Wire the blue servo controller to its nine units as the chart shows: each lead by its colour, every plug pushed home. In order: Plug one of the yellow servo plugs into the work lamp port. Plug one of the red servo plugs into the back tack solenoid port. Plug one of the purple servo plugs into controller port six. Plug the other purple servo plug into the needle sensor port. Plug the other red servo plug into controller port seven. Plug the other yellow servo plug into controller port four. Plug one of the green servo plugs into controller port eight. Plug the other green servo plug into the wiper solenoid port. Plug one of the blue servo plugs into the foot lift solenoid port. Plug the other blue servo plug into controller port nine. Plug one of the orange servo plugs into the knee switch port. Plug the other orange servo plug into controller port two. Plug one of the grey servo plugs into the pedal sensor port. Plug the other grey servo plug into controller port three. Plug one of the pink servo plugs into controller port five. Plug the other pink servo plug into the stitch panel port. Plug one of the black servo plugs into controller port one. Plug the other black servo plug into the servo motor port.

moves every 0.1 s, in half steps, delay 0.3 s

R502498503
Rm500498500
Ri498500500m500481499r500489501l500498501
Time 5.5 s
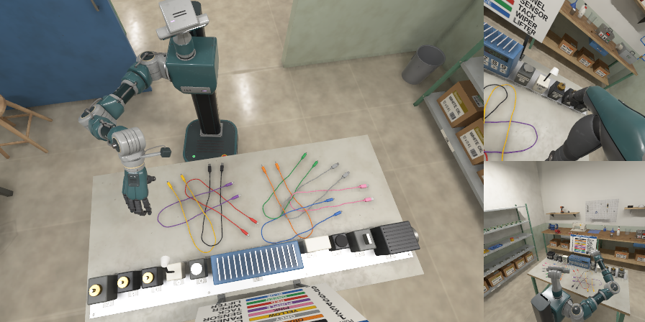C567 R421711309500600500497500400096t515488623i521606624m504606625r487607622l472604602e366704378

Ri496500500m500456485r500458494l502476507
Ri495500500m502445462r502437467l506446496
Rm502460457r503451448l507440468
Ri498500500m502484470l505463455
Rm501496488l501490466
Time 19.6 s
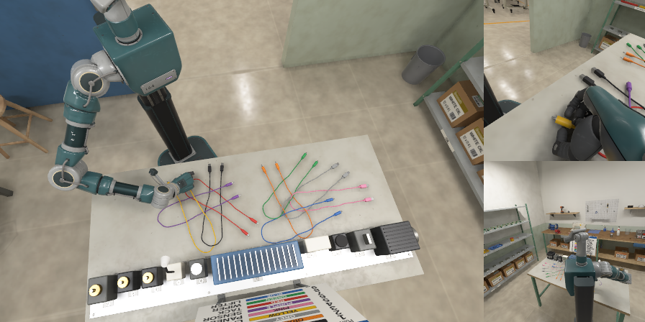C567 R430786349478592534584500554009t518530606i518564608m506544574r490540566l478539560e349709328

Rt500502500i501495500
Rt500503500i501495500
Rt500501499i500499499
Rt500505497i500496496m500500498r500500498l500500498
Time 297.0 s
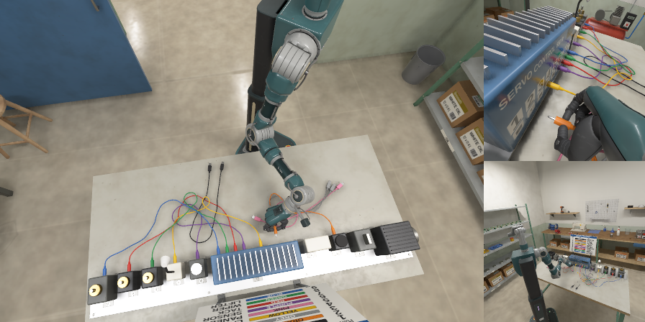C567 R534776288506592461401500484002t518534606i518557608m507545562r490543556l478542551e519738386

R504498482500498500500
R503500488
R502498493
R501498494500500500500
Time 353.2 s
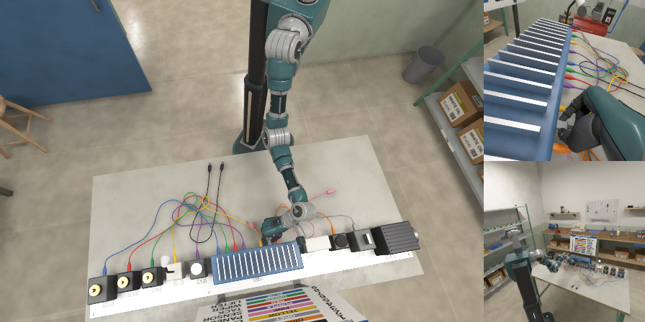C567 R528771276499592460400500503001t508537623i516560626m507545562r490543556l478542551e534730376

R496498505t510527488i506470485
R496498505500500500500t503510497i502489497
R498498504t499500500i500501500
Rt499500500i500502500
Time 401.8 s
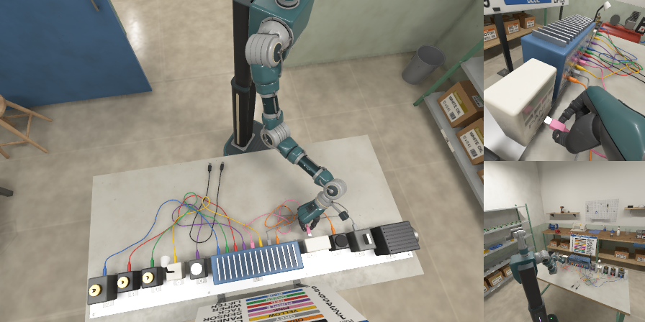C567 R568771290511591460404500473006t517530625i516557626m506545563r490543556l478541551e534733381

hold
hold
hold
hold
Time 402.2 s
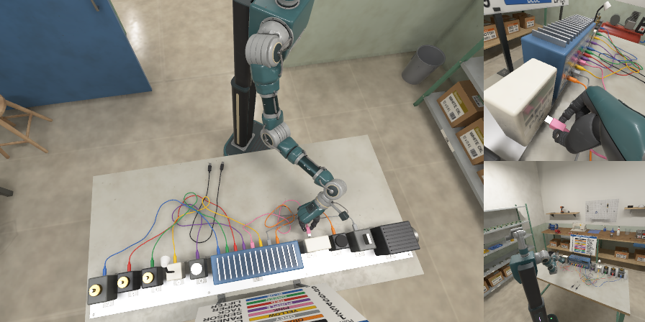C567 R568771290511591460404500473005t517531625i516557626m506545563r490543556l478541551e534733381

hold
R499498498499496498500
R500500493496492498500
R498500491
R500498493497496500500
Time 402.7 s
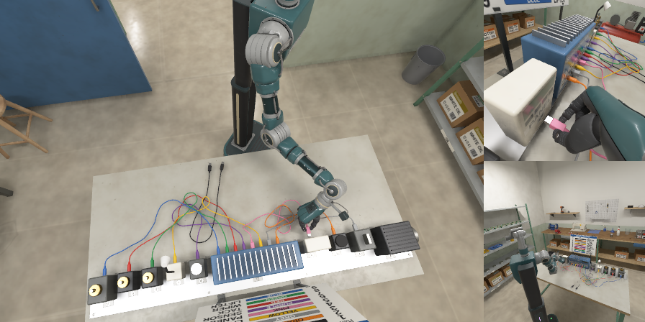C567 R568771290511591460404500472005t517531625i516557626m506545563r490543556l478541551e534733381

R501496494
R501498494t500510497i502489496
R502498496
R502498496
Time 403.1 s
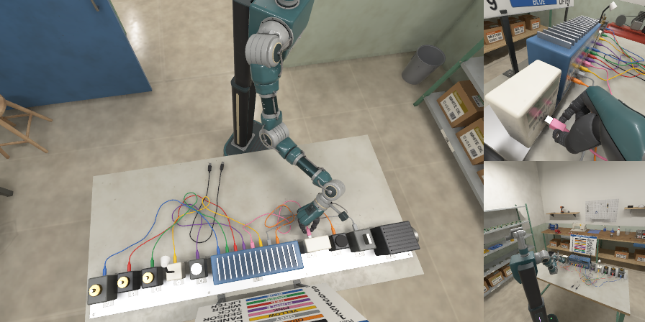C567 R568771288514590459405500469005t517531625i516557626m506545563r490543556l478541551e533733381

R502498499500500500500
Rt501512497i502486495
Rt502514496i503484494
Rt502516495i503483493
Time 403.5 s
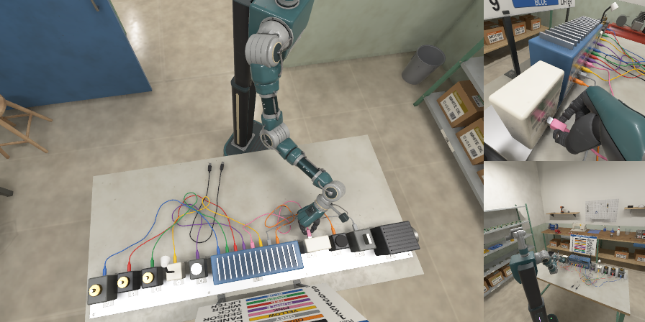C567 R568771287514590459405500469005t516531624i516557626m506545563r490543556l478541551e533732380

Rt502521493i504478491r499500500
Rt504533486i507467483m500500501r499500501l500500501
Rt504538482i508463478
R503496500i508462477
R503496500500502500500m500500499r500501499l501500499
R503496498500506500500
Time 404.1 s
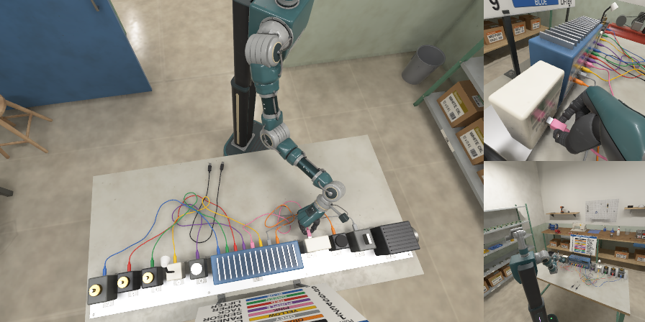C567 R568771287514590459405500469004t516532624i516557626m506545563r490543556l478542551e533732380

R503498498499508498500
R505498496499508498500
R504498495499510498500
R504496492500514500500
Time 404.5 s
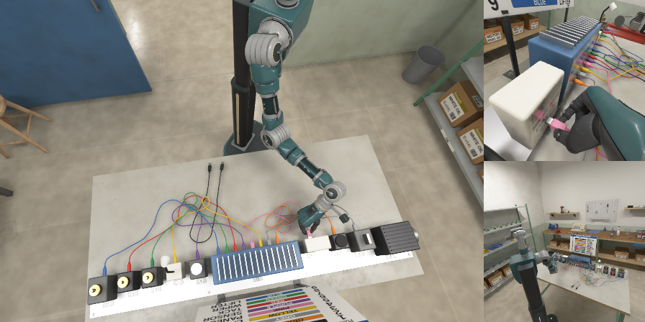C567 R568771286512590459404500471004t516533624i516557626m506545563r490543556l478542551e535732379

R506498491500518500500
R507496490498520501500t507537482
R506496488497518500500
R505496486499512498500
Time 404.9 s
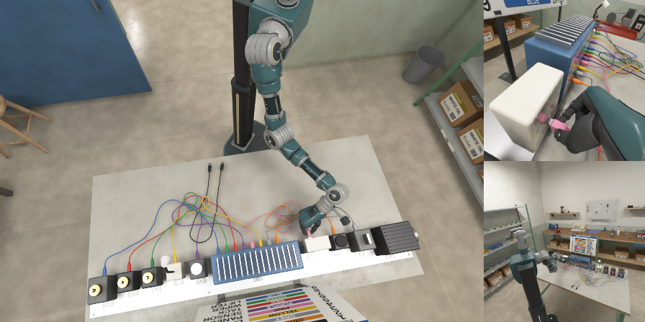C567 R568771285509590458402500478003t514533624i516557626m506545563r490543556l478542551e538730377

R505498484
R506496481
R506496481t512536482i509461477
R505496486
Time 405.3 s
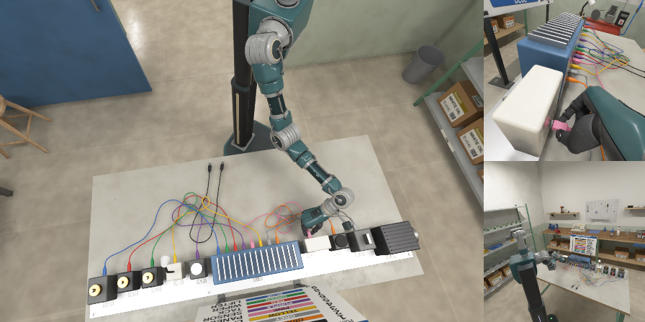C567 R569771285504591458400500491003t512533624i516557626m506545563r490543556l478542551e543726374

Rt509536482
hold
hold
R501498494
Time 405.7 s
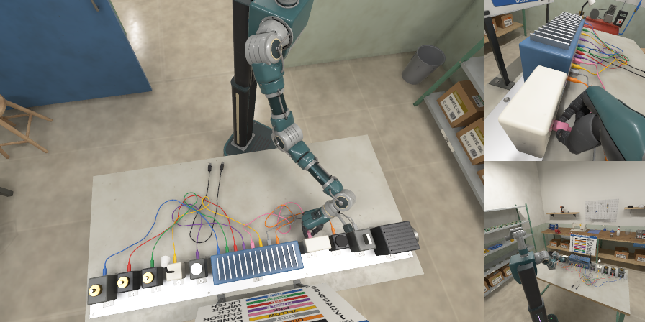C567 R569771283504591458400500491003t511534623i516558626m506545563r490543556l478542551e545725373

R500498500
R498498504
R496498508t507528489i506469485
Rt502510497i502489496
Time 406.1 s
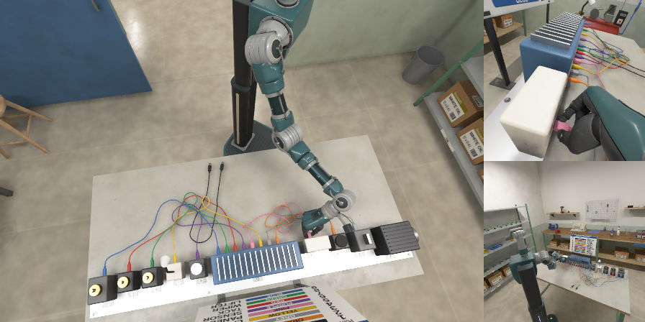C567 R569771283504591458400500491002t509534623i516558626m506545563r490543556l478542551e545725373

Rt499500500i500501500
Rt499500500i499502500
Rt499499499i499502500
Rt500499499i500502500
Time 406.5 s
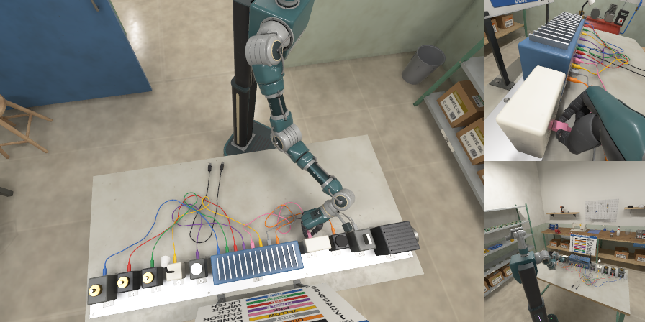C567 R569771283504590457400500491004t511533624i516557626m506545563r490543556l478542551e543726374

Rt500496499i499507499m500500502r500499501l500499501
Rt503496500i499505499r500499502
Rt504498501m500499507r500498506l500499504
Rt504501501m500499504r500499504
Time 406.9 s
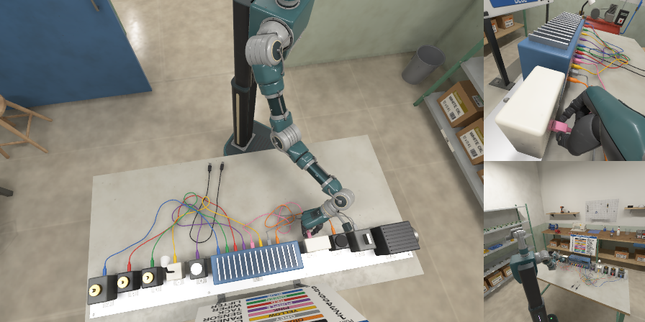C567 R569771284504590457400500491008t510530624i515560626m506545563r490543556l478542551e543726374

R499496506t502503501i500499500m500499507r500499507l501499506
R498480514i500499500m500500505r500499505
R493462525t501501500m500500505r500499503l501499504e483512508
R483454540502490496500r500500502l500500502
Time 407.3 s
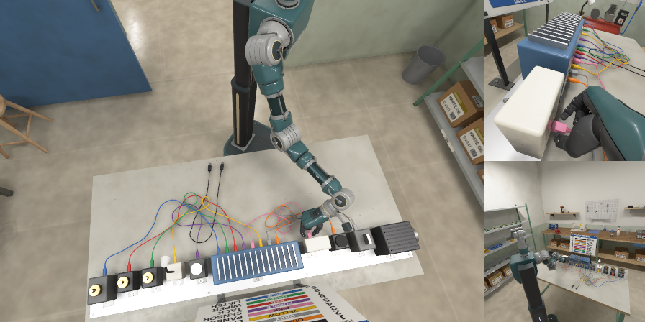C567 R569771284504590457400500491013t514527624i515565625m507544568r490541561l478540554e543726375

R469460548505478494500t501498500i500501500r500500501
R452474543513462490500t500498500
R443486527518450487500t500498500i500502500
R438492516520442487500
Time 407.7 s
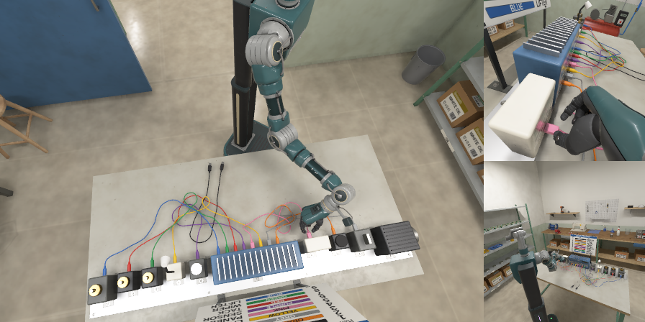C567 R567765288506590458401501488010t515529624i515565625m507543574r490540565l479539559e539730377

R436492515519440488500t500499500i500502500e396506510
R435494516518440491500t500499500e393498507
R433494520518438494500
R428496524516438498500
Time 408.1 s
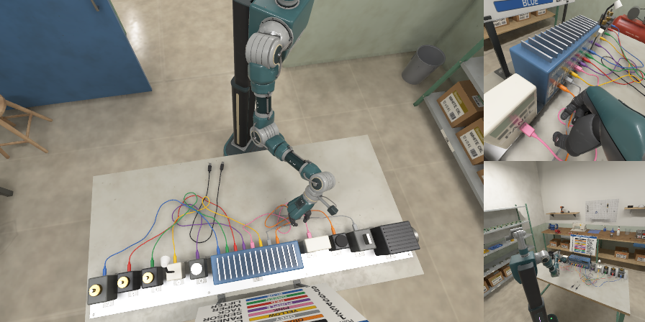C567 R557761295525593474410512458013t515527624i515566625m507544574r490540566l478539560e520736384

R426496525514438499500
R425498526513436500500
R424498529511436502500
R425498533508438501500
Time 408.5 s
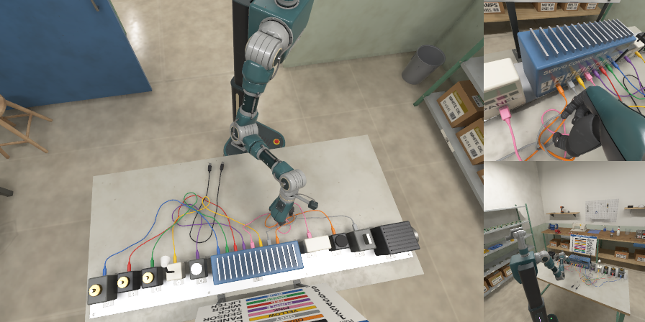C567 R543760300535594500437523426014t515526624i515568625m507544574r490540566l478539560e499735386

R426498538508438501500
R425498543504436502500
R424500549500438500500
R426500555496440498500
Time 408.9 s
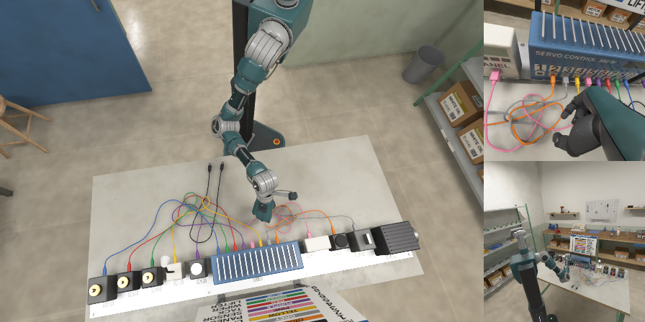C567 R527760306529593523475530408014t515526624i515568625m507544574r490540566l478539560e480729389

R428500561494440495500
R429500565494440492500
R428500568493440490500
R431504568494440489500
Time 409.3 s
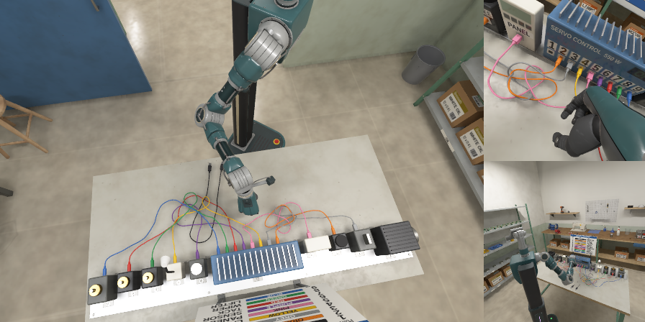C567 R511760316516593534517531406014t515526624i515568625m507544574r490540566l478539560e465722397

R434506569496440488500
R436512568496442485500
R441516569497442482500
R448522568500444480500
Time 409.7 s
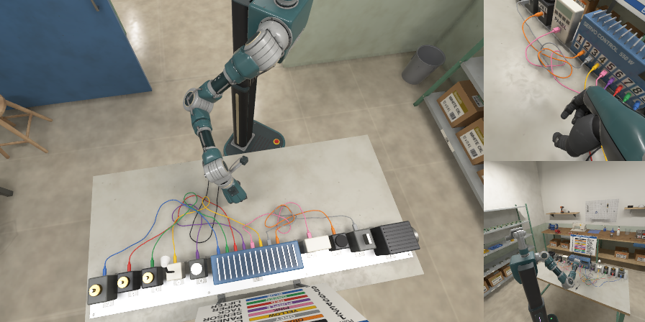C567 R496760330507594534557524421014t515526624i515568625m507544574r490540566l478539560e455716409

R454526566502446479500
R460528560503450480500
R467530552504456482500
R475534541505466486500
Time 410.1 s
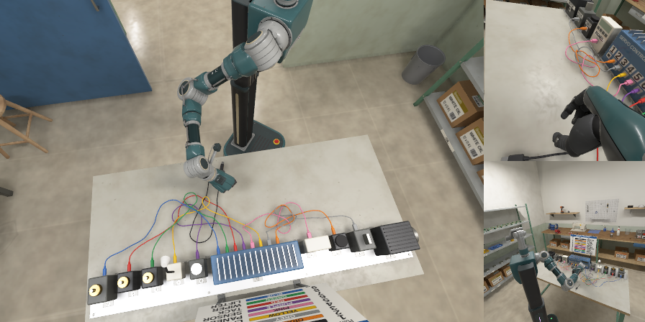C567 R483764344505594535586514451014t515526624i515568625m507544574r490540566l478539560e450711417

R481536532504474492500
R492534519502484496500
R498528507
R503516500
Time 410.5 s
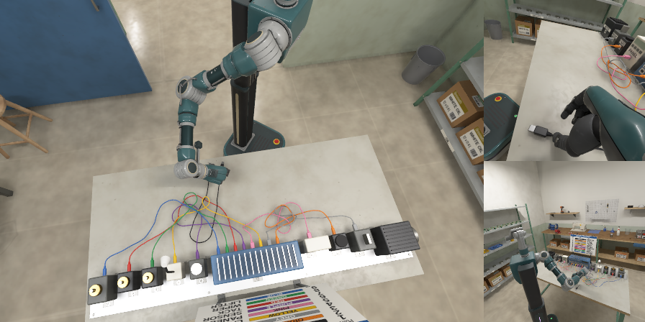C567 R475770355506592539598502480014t515526624i515568625m507544574r490540566l478539560e449710417

hold
hold
hold
R501500502
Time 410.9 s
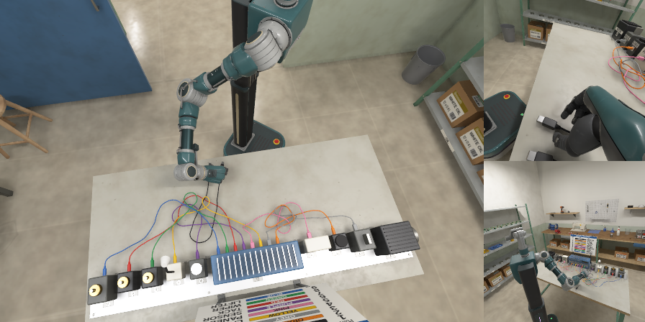C567 R474776357505592540599500487014t515526624i515568625m507544574r490540566l478539560e450711415

R502500503
R504504509
R509508516
R512510519
R512510519502498499500
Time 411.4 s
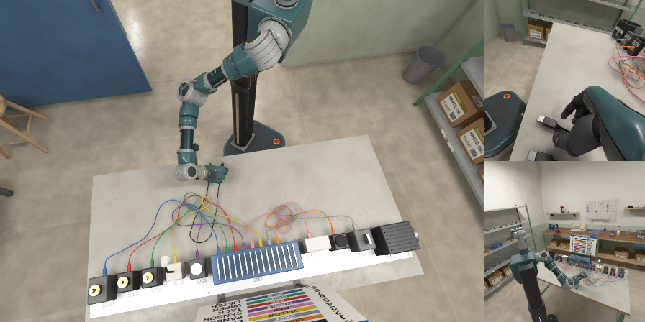C567 R474776357505592540599500487014t515526624i515568625m507544574r490540566l478539560e450711415

R507512512
R504516505
R503516500
R503512500
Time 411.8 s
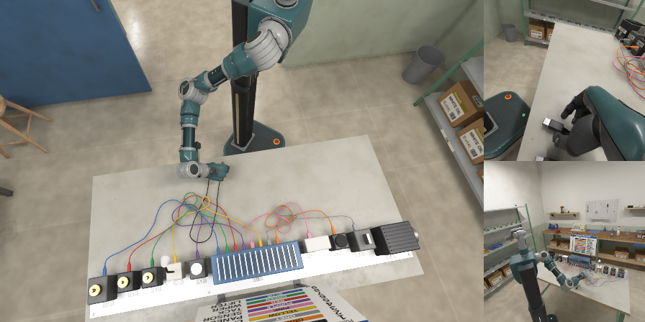C567 R475778361505591540599500488014t515526624i515568625m507544574r490540566l478539560e451712418

R503508500
hold
hold
Rt499502500i500497500
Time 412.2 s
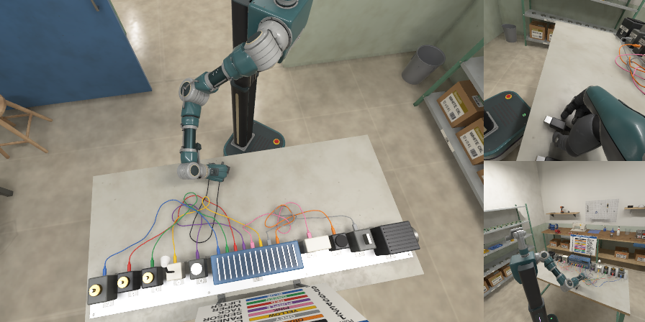C567 R475781361505591541599500488014t516526624i515568625m507544574r490540566l478539560e451713418

Rt499505500i500495500
Ri500495500
Rt499505500i500494500
Rt499506500i501495500
Ri501494500
Rt499507499i501494500
